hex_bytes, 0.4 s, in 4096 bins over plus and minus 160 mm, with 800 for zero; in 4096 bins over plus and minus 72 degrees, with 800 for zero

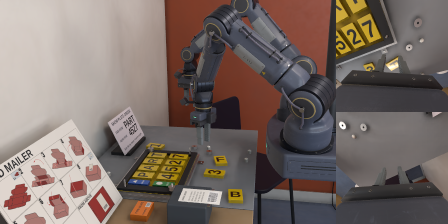R 88 460 1693, 0 100 0, -80 0 60, 32. L 119 529 1405, 0 100 0, 64 0 77, 35. Base. Camera 1413, -1 28 96, 100 4 0

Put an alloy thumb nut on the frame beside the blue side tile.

7777FB7DE800800800B518A7AD4A0A7FF7F457CAF7800800800
